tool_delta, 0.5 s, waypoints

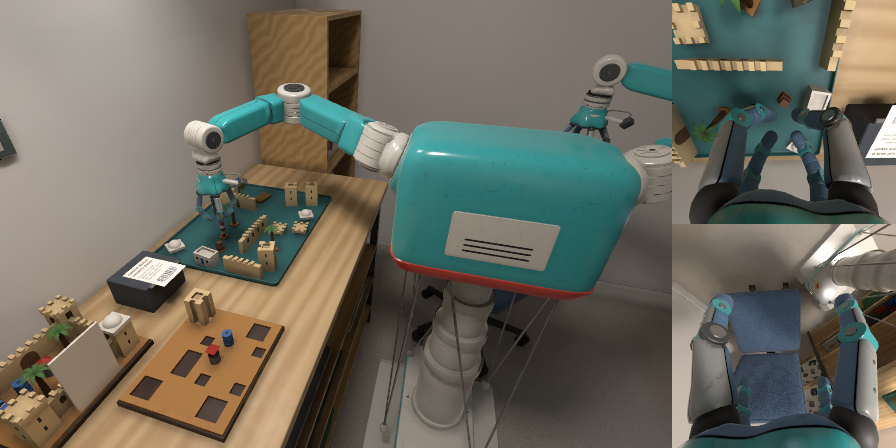R 679 371 956, 0 100 0, -96 0 27, 126, tips 0 -73 123, 72 0 123, 0 72 123, -72 0 123. L -308 507 821, 0 100 -1, 47 -1 -88, 27, tips 0 20 123, 20 0 123, 0 -20 123, -20 0 123. Base. Camera 632, 1 54 84, 100 -1 0

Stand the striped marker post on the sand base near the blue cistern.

R500500500 L515432523501500500501t500500500i500500500m500500500r500500500 B500500500
